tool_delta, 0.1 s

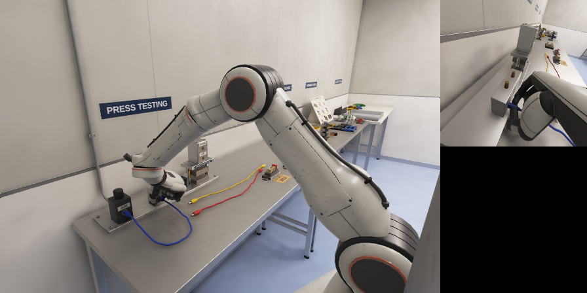R -242 493 832, -33 91 24, 59 0 80, 0, tips 22 52 153, 26 81 156, 9 64 88, -14 62 79, -31 60 72. Base. Camera 529, 0 30 95, 100 1 0

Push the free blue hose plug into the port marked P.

R498499500500500498500t506527485i506472482m500500500r500500500l500500499 B501500500
